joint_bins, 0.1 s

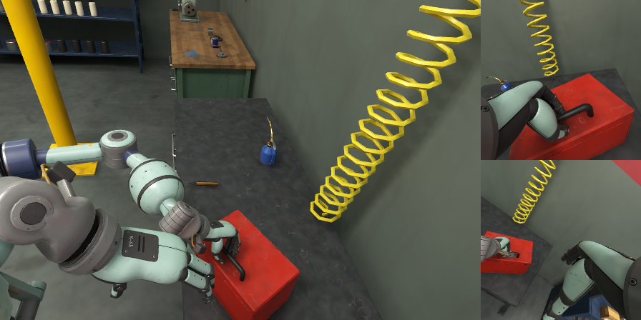R joints 144 41 -105 95 -78 85 -129, 525 -192 1404, 0 0 -100, 100 0 0, 96, tips 15 -12 123, 21 106 124, 4 106 125, -13 107 122. L joints 89 17 -87 84 47 -84 102, 678 22 1093, 17 -21 -96, -87 -49 -4, 16, tips 15 -30 124, 21 -61 126, 4 -61 125, -12 -61 122. Torso joints 478. Camera 554 -398 1808, 21 74 -64, 98 -19 10

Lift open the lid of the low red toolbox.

128 128 128 128 128 128 128 255 128 128 128 128 128 128 128 128 128 128 128 128 128 128 128 128 128 128 128 28 128 128 128 128 126 128 128 129 128 128 129 128 128
